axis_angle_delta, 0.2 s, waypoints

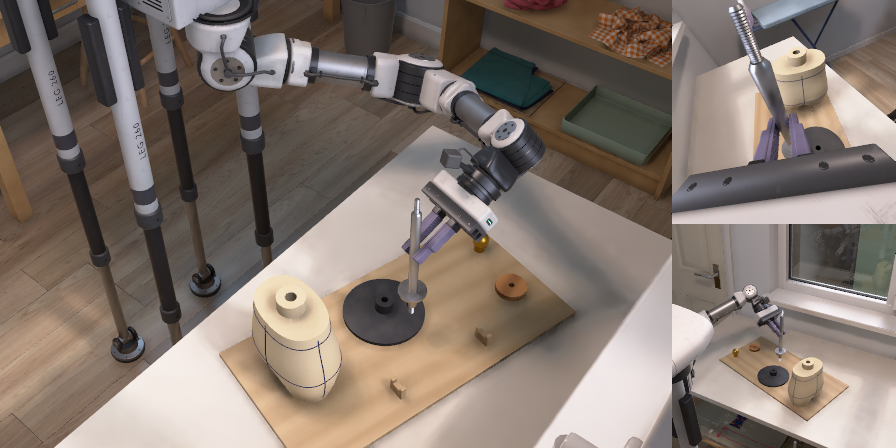R 752 -114 216, -23 -81 -54, -96 27 1, 15. Base. Camera 1187 -836 1121, -45 54 -71, 77 64 0

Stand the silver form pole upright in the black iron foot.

position: -0.1 0.4 0.0; rotation: -0.97 0.24 0.00 2.5; gripper: 0.0
base: 0.0 0.0 0.0
